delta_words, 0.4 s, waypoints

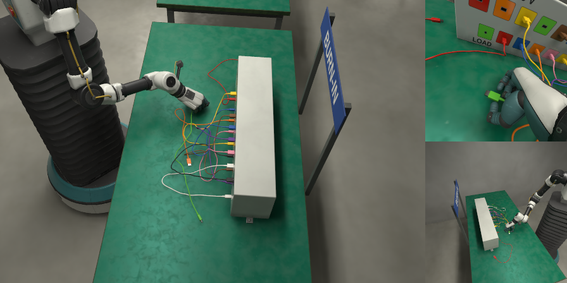R -27 1349 1141, 9 96 28, 95 0 -31, 16, tips 17 25 106, 17 68 107, 6 43 74, -10 40 66, -21 39 60. Base. Camera 1344, 3 82 57, 100 -3 0

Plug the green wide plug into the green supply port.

R left 1 down 4 tipaway 0 close 6t501504501i501494501m500500500r500500500l500500500 B500500500
